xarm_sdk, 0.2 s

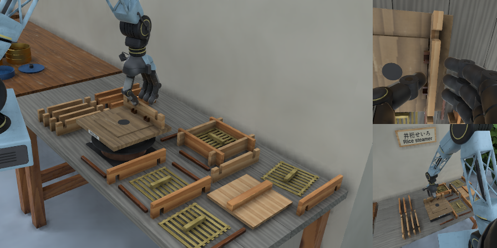R 609 236 188, 9 3 -99, 95 28 10, 26, tips 0 -26 176, 30 23 178, 0 23 178, -30 23 178. Base. Camera 79 -1117 847, 42 78 -46, 89 -44 6
arm.set_servo_cartesian([609.2, 236.2, 188.0, 174.3, -0.2, 106.4])
arm.set_gripper_position(144)
arm.move_thumb(0.0, -26.0, 175.6)
arm.move_index(30.3, 23.1, 178.4)
arm.move_middle(0.0, 23.1, 178.4)
arm.move_ring(-30.3, 23.1, 178.4)
base.move(0.0, 0.0, 0.0)

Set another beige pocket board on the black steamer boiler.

arm.set_servo_cartesian([627.5, 204.1, 210.8, 174.3, -0.2, 114.9])
arm.set_gripper_position(143)
arm.move_thumb(0.0, -25.7, 175.6)
arm.move_index(30.3, 23.2, 178.4)
arm.move_middle(0.0, 23.3, 178.4)
arm.move_ring(-30.3, 23.3, 178.4)
